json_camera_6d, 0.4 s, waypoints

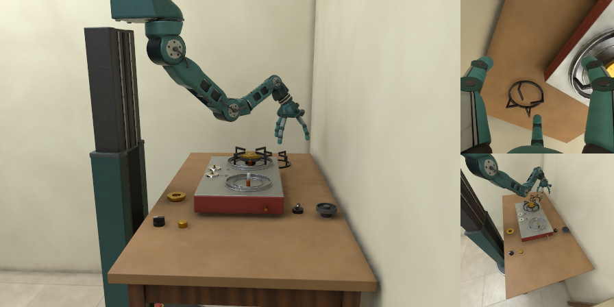R 253 -71 1735, 1 97 25, -100 1 2, 148, tips 0 -84 152, 73 42 152, -73 42 152. Base. Camera 527, -1 -97 -24
{"arm": {"position": [0.253, -0.071, 1.735], "rotation": [-0.022, 0.248, -0.969, -1.000, 0.005, 0.024], "gripper": 0.148, "thumb": [0.000, -0.084, 0.152], "index": [0.073, 0.042, 0.152], "middle": [-0.073, 0.042, 0.152]}, "base": [0.000, 0.000, 0.000]}

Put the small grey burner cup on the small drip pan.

{"arm": {"position": [0.243, -0.059, 1.687], "rotation": [-0.130, 0.247, -0.960, -0.991, -0.021, 0.129], "gripper": 0.127, "thumb": [0.000, -0.070, 0.152], "index": [0.061, 0.035, 0.153], "middle": [-0.061, 0.035, 0.152]}, "base": [0.000, 0.000, -0.001]}
